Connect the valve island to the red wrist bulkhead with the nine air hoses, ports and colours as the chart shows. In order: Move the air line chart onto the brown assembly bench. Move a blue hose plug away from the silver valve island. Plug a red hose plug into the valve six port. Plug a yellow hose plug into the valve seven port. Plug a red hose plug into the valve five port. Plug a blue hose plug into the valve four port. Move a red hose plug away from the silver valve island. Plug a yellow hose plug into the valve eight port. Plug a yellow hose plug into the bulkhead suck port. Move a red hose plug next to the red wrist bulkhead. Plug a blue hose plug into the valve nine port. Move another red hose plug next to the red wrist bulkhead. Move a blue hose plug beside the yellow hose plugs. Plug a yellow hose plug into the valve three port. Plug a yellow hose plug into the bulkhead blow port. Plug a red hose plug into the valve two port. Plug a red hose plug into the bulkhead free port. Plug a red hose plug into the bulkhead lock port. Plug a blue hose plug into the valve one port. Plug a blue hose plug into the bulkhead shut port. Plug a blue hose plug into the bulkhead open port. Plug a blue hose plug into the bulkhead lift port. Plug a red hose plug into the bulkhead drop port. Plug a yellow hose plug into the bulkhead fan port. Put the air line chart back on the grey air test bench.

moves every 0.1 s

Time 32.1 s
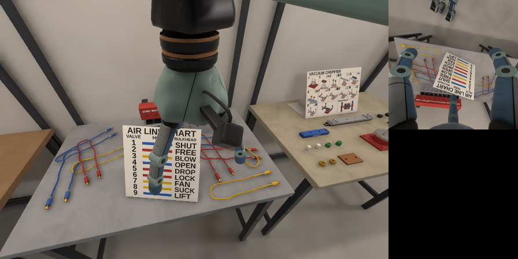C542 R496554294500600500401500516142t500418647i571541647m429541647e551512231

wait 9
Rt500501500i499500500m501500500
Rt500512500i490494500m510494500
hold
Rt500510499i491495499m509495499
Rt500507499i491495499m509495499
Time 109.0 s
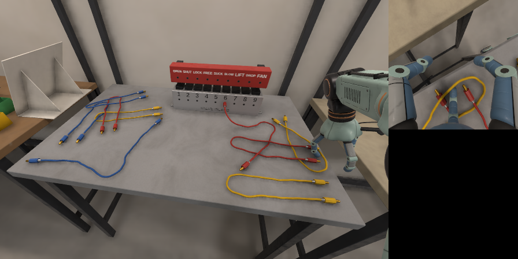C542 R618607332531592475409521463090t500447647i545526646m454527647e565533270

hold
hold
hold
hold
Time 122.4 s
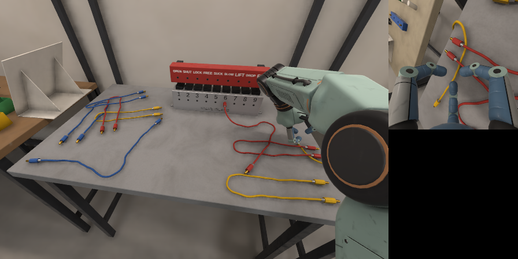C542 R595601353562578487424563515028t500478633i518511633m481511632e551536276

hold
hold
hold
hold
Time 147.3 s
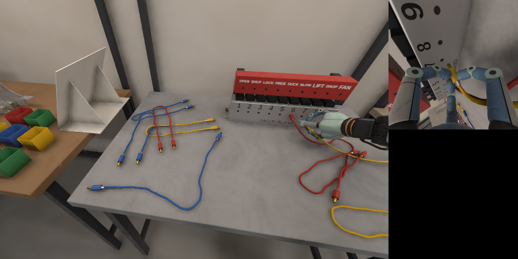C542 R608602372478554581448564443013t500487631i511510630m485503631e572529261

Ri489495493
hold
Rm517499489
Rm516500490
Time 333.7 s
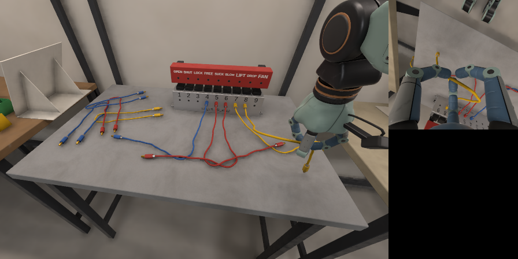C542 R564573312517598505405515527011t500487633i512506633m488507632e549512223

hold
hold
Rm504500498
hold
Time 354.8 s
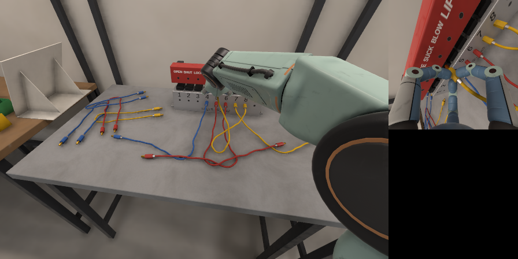C542 R521576397513560579491580441013t500487631i515506631m487507631e538528265

Ri485499490
hold
hold
Rt500501499m514496490
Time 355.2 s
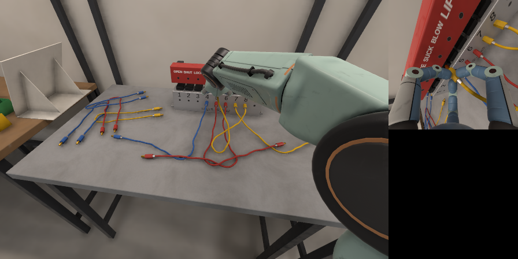C542 R521576397513560579491580441013t500488631i514506631m486507631e538528265

hold
R500500501
R503498505i484498490
R505496508t500502500i484498489m515495489
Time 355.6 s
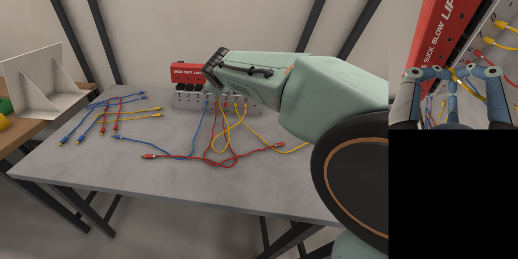C542 R521576398513560579491580441013t500488630i514506631m486507631e538529266

R506495510
R506495510
R503498508
R500502506t500501500m515496490
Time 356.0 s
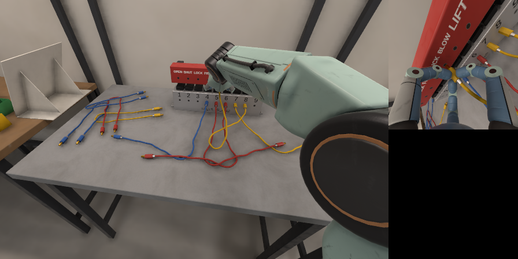C542 R524574402513560579491580441012t500488630i514506631m486507631e538531269

R498503505m514496490
R498503504i485498490
R498502502
R499502502t500500501
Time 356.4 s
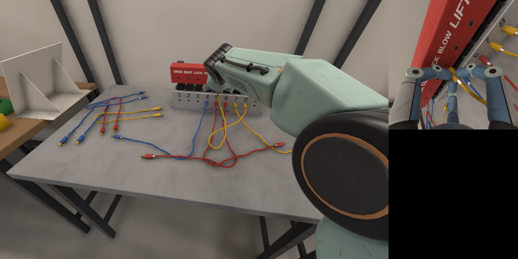C542 R523575404513560579491580441013t500488630i514507631m486507631e538532271

R500502503i484498489m515496489
R501501504i484497489m516496489
Ri484497488m516495488
Rt500501501i484496488m517495488
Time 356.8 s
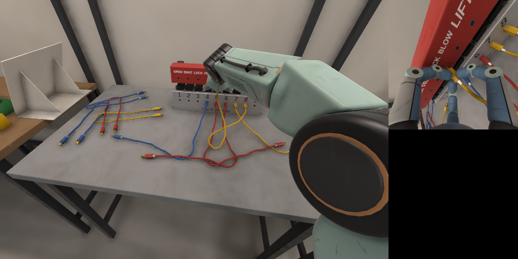C542 R523575405513560579491580441013t500488629i514508631m486507631e538533271

Ri483496487m517495487
Ri483495487
Rm518495487
hold
Rt500503500i481494484m520494484
R501500503t500506497i477491479m524491479
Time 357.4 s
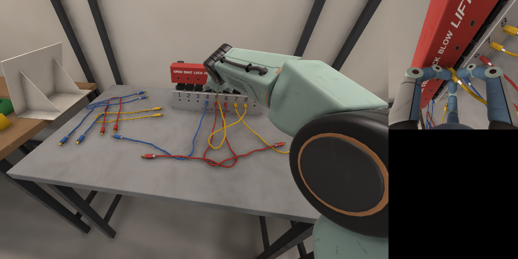C542 R523575405513559579491580441013t500488629i514508631m486507631e538533271

R501500503501501500500t500507497m524491478
R501499503505501499500i476491478
R500498503509500499500
R500497502512500499500t500504499
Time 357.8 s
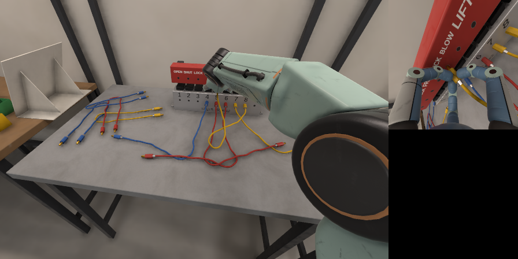C542 R523575405514554583491584447011t500491628i514508631m485507631e538532270

R499497501512500498500t500503500i478491480m524492480
R499498503t500502501
R500499505t500501500i479492482m523494481
R501500506501500500500i480492483
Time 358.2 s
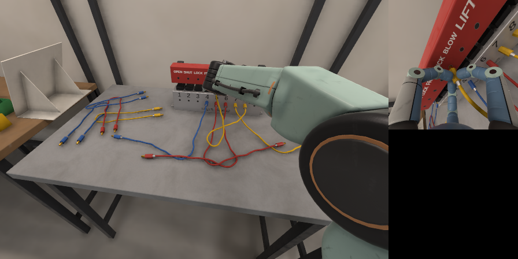C542 R523574406515544588493590456011t500491629i513508630m485506631e538530269

R501500507t500500501i480492484m523495482
R501500507
Rm524494481
Rt500502500i479491481m524494480
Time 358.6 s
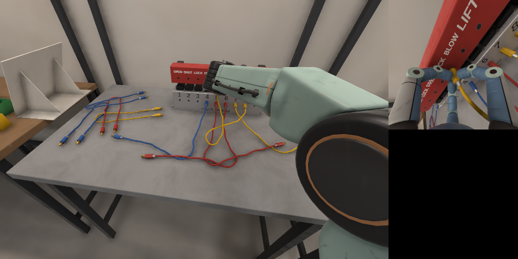C542 R523574407515544589493590457012t500490629i513508630m486506631e538531269

Rt500503499i478490481
hold
Ri479491482
Rt500502500i483493488m518493486
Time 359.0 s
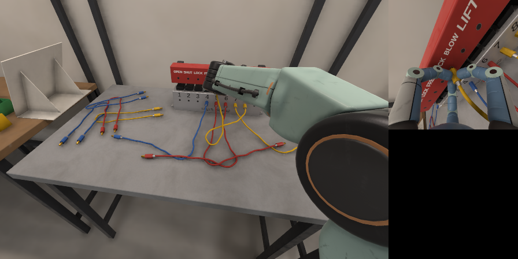C542 R523574407515544589493590457012t500490629i513508630m486506630e538531269

Rt500501500i494497496m507498496
R501500503t500499500i501500500m499500500
Rt500496500i503501500m497502500
Rt500494500i504503500m495503500
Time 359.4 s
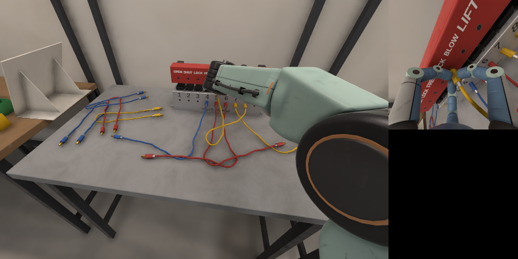C542 R524574407515544589493590457014t500488629i515508630m485506630e538531269

Rt500491501i507504501m494505501
R499499500t500492503i506504502m497504502
Ri502501502
Rt500497502
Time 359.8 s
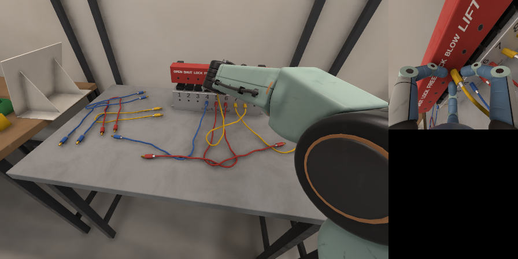C542 R523573407515544589493590457028t500480631i521512631m480510632e538531270

Rt500497501
Rt500497501m500501500
hold
Rt500497502
R500501499t500503501i496498500m504498500
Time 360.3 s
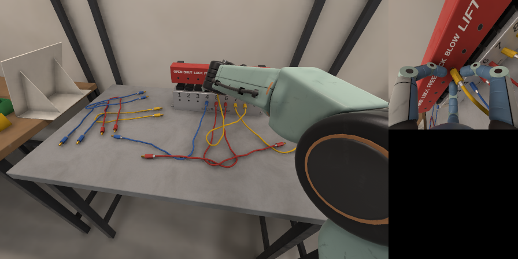C542 R523573407515543589493590457029t500478632i520512632m480511632e538531269

R498506490t500504501
R496510482t500505500i496498500
R497507486t500504500i496497500m504497500
Rt500499500i496497500m504498500
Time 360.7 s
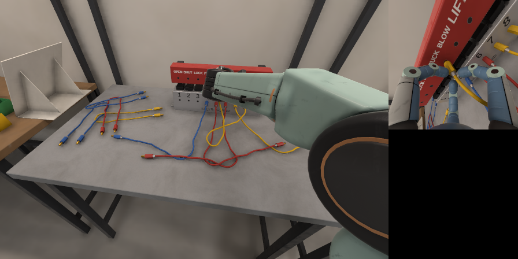C542 R522576402515543589493590458020t500482633i515509632m484509632e538529266

Ri496497500m504498500
R500501501i496498500m504498500
R500500501i496498500m504497500
R501499502i496498500m504497500
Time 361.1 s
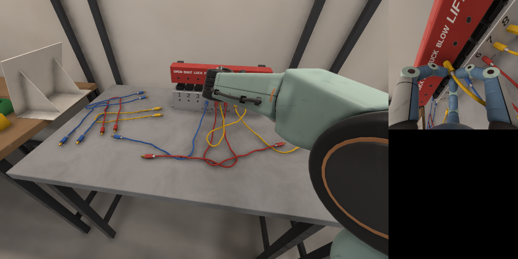C542 R522576402515543589493590457014t500481633i511507633m489506633e538529266

R502496502i500500499m504497500
R502494503i501500500m504498500
R501496507t500504498i495496497m504498497
R502500510t500512493i485490489m513493488
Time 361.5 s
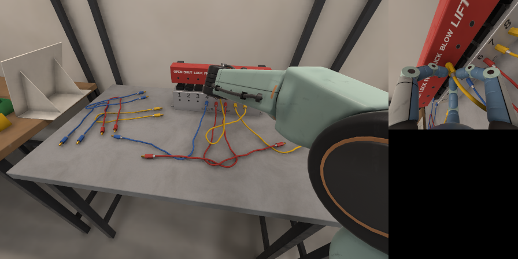C542 R523575403515544589493590457011t500481632i512507633m493505632e538529267

R502502510t500518488i476486478m519488480
R502503510t500519487i474484475m522486477
R500503510
R499501509i475483475
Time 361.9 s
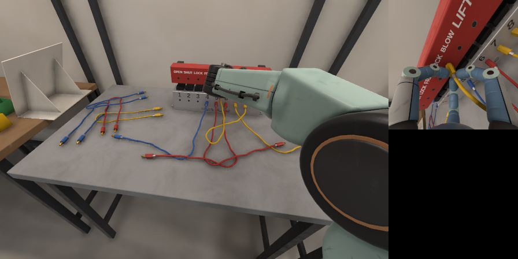C542 R523575405515543589493590457011t500484631i511509633m492506632e538530269

R499499506i475483474
R500497506t500517488
R501496505500499500500
R502496505
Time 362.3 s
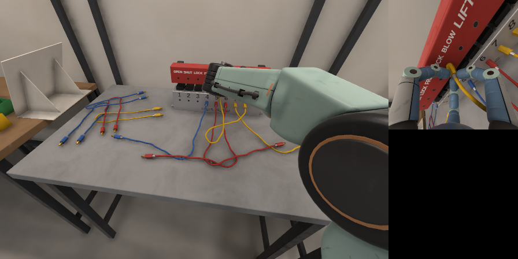C542 R523574405515544589493590457011t500485631i511510634m492507632e538530269

R503497505
R504499505
R504501505
R503503505
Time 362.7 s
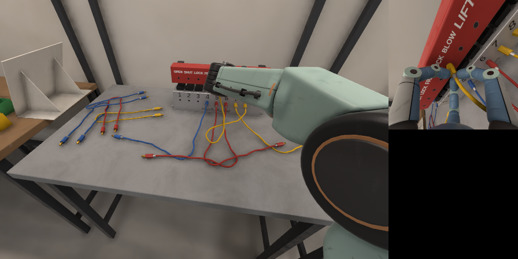C542 R523574405515544589493590457011t500486631i511510634m492507632e538530268

R502502505
R501501505
R500501502
R500501498
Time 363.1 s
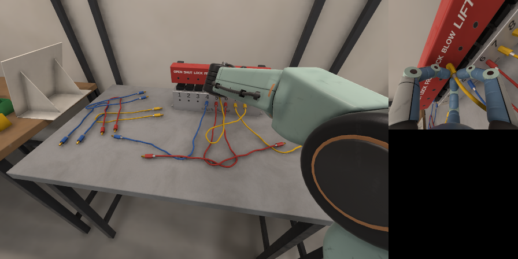C542 R523574405515544589493590457010t500485631i511510634m492507632e538530268

R500501496
R500501494
Rt500518487i474482471m524485475
hold
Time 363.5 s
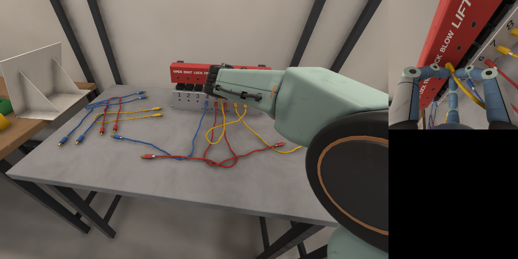C542 R523575404515543589493590457010t500484632i510508635m492505633e538529267

hold
Rt500520486i473482470m525486473
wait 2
R499499497t500521485i473483470
Rt500515490i480487478m518490481
Rt500503497i496496491m502499493
